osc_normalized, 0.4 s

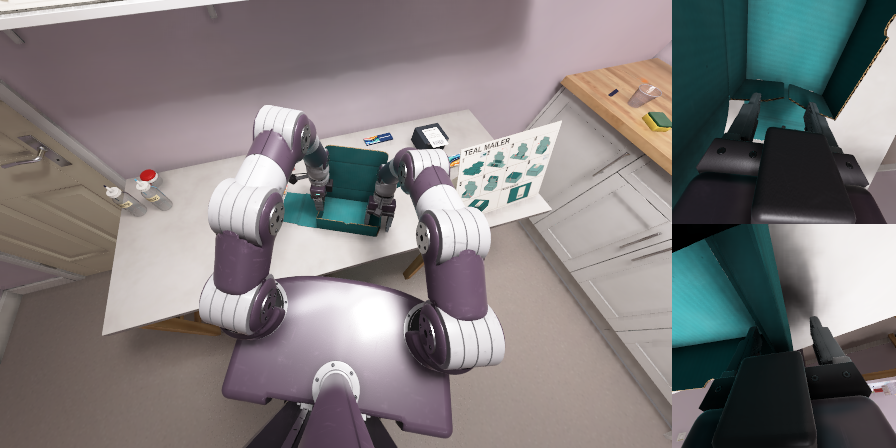R 441 -86 31, -36 1 -93, -2 -100 0, 71. L 495 138 86, 1 0 -100, -100 -2 -1, 63. Base. Camera 5 9 842, 46 7 -88, 14 -99 0

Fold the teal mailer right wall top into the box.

[-0.011, 0.000, -0.041, 0.005, 0.028, -0.001, -0.50, -0.003, 0.000, 0.010, 0.000, 0.000, 0.000, -0.36, 0.000, 0.000, 0.000]
